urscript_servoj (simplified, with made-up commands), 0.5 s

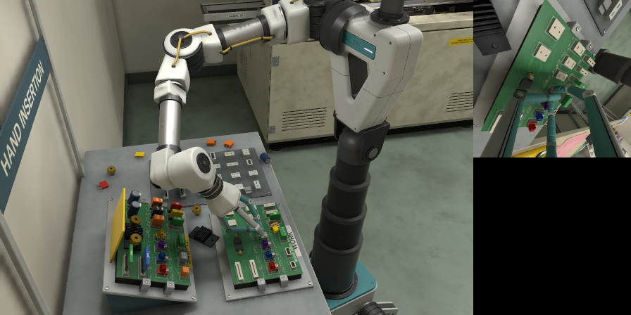R joints 83 16 -113 80 -59 73 67, 366 80 42, -52 16 -84, -82 20 54, 9, tips 0 14 190, 9 5 201, -9 3 200. Torso joints 435. Base. Camera 758 748 892, -35 -71 -61, -89 45 -1
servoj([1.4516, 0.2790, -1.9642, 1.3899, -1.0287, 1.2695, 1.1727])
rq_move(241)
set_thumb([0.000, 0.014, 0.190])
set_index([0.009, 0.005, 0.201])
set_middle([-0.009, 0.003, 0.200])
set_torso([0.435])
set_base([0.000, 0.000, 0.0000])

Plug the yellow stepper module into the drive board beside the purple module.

servoj([1.4642, 0.2827, -1.9601, 1.4020, -1.0282, 1.2744, 1.1838])
rq_move(255)
set_index([0.002, 0.001, 0.198])
set_middle([-0.002, 0.003, 0.198])
